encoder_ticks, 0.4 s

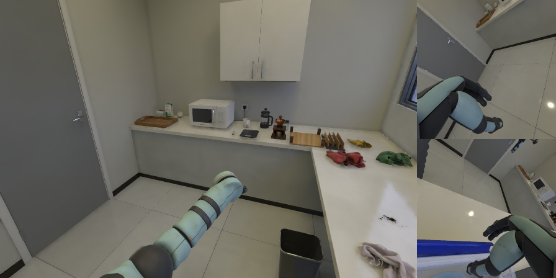R joints -6 75 -12 101 113 -57 -37, 344 -431 864, -5 -6 -100, 63 78 -8, 53, tips 13 7 105, 18 72 106, 3 74 105. L joints 60 14 -13 52 28 -115 114, 648 257 958, 2 1 -100, -46 -89 -2, 34, tips 13 -16 105, 18 -63 106, 3 -62 105. Torso joints 313. Base. Camera 113 32 1481, 86 36 -37, 38 -92 -3
1975,2903,1913,3194,3329,1395,1626,53,13,7,105,18,72,106,3,74,105,2727,2211,1898,2636,2364,741,3343,34,13,-16,105,18,-63,106,3,-62,105,313,0,0,2048

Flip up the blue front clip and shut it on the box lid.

1976,2903,1913,3193,3331,1394,1626,60,13,3,105,18,76,105,3,75,105,2728,2211,1897,2634,2363,743,3342,34,13,-16,105,18,-63,106,3,-62,105,313,0,0,2048
